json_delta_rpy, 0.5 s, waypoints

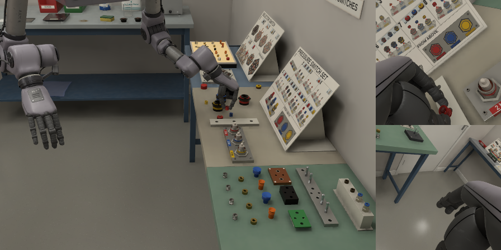R 350 -300 213, 0 0 -100, 100 0 0, 96, tips 15 -12 123, 26 105 124, 5 106 125, -16 106 122, -40 102 103. L 294 402 92, -1 0 -100, -54 -84 0, 3, tips 14 -32 125, 21 -56 127, 5 -43 68, -11 -41 60, -27 -38 55. Base. Camera 1361 -521 781, -72 49 -49, 56 83 1

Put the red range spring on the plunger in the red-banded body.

{"right": {"position": {"x": 0.0, "y": 0.1, "z": 0.7}, "rotation": {"roll": 0.0, "pitch": 0.0, "yaw": 0.1}, "thumb": {"thumb_x": 0.0, "thumb_y": 0.1, "thumb_z": 0.0}, "index": {"index_x": 0.0, "index_y": -0.1, "index_z": 0.0}, "middle": {"middle_x": 0.0, "middle_y": -0.1, "middle_z": 0.0}, "ring": {"ring_x": 0.0, "ring_y": -0.1, "ring_z": 0.0}, "little": {"little_x": 0.0, "little_y": -0.1, "little_z": 0.0}}, "left": {"position": {"x": 73.6, "y": -18.8, "z": -14.7}, "rotation": {"roll": 0.0, "pitch": -0.2, "yaw": -14.5}, "grip": 0.00, "thumb": {"thumb_x": 1.4, "thumb_y": -6.7, "thumb_z": -1.5}, "index": {"index_x": -0.9, "index_y": 6.6, "index_z": -2.6}, "middle": {"middle_x": 0.0, "middle_y": -0.5, "middle_z": -0.6}, "ring": {"ring_x": 0.1, "ring_y": 0.2, "ring_z": 0.7}, "little": {"little_x": 0.2, "little_y": -0.1, "little_z": -0.1}}, "base": {"forward": 0.1, "left": -0.1, "turn_left": 0.0}}
